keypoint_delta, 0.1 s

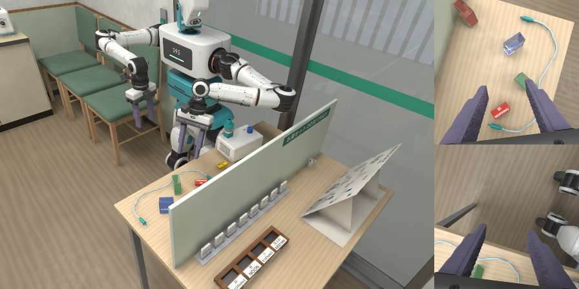R -282 744 1097, 0 100 0, 57 0 82, 64. L -73 740 886, -16 95 -26, -93 -5 36, 59. Base. Camera 972, 3 62 79, 100 -5 0

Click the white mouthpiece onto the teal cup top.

R500500500 L540479498498493482497505519 B500500500
